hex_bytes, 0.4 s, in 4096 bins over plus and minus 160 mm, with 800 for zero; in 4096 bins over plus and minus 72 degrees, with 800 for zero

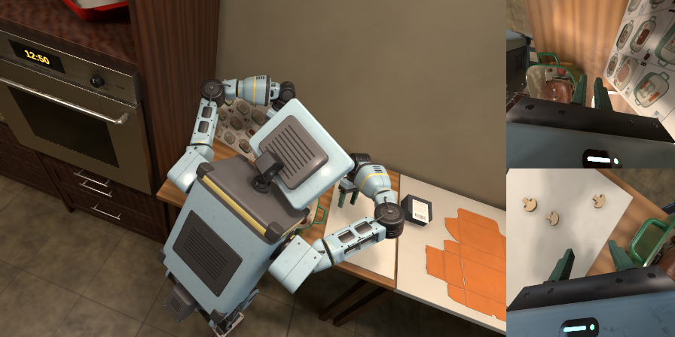R 588 1086 733, 2 91 -42, -90 -16 -40, 64. L 210 967 1012, -25 95 -19, 52 30 80, 15. Base. Camera 2081, 12 77 63, 99 -15 0

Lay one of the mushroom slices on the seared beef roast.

B35473A2F9037816626B7800800800800800800DE0800800800
